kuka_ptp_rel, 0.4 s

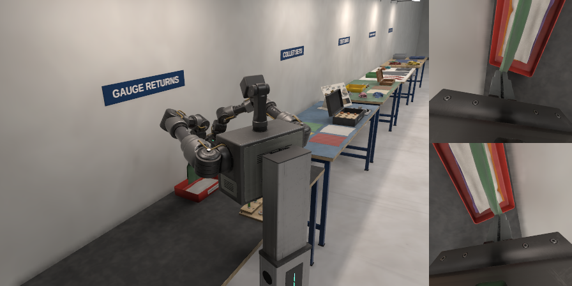R joints 107 14 -123 80 -49 5 50, 684 -133 228, 35 12 -93, 88 30 37, 2. L joints 106 0 -114 82 -72 -3 100, 621 57 230, 36 11 -93, -88 -30 -37, 2. Torso joints 843. Base. Camera -934 844 985, 80 -49 -34, -54 -84 -5

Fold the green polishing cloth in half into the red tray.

R: PTP_REL {A1 -1.40, A2 -1.54, A3 -0.43, A4 -4.21, A5 0.79, A6 1.47, A7 -2.21}
R: GRIP(3.0)
L: PTP_REL {A1 -1.16, A2 -0.57, A3 -1.02, A4 -3.14, A5 0.91, A6 -0.36, A7 -1.72}
L: GRIP(3.1)
